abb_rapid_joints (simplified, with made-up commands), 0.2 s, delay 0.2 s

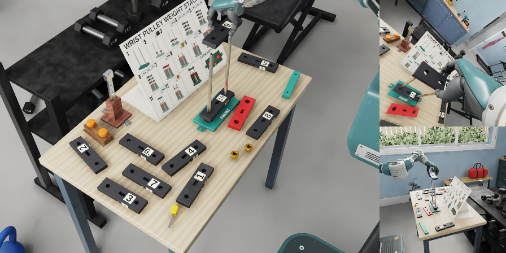R joints 90 50 -80 112 56 -83 59, 580 -147 353, 6 -9 -99, 100 1 6, 40, tips 15 19 124, 24 74 125, 7 74 125, -10 42 56, -22 41 51. Torso joints 727. Base. Camera 53 785 1108, 38 -55 -75, -82 -57 0
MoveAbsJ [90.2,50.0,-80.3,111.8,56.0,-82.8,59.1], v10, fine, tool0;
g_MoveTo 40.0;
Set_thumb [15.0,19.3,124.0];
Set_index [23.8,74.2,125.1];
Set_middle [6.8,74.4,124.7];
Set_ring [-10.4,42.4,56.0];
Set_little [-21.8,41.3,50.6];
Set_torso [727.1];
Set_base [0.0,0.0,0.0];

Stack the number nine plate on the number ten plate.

MoveAbsJ [89.5,48.7,-81.0,113.0,54.1,-84.3,61.3], v50, fine, tool0;
g_MoveTo 25.0;
Set_thumb [19.0,52.3,113.0];
Set_index [21.5,57.6,121.1];
Set_middle [6.0,58.7,119.5];
Set_ring [-10.4,43.3,56.0];
Set_little [-21.0,40.5,51.3];
Set_base [0.1,0.0,0.0];
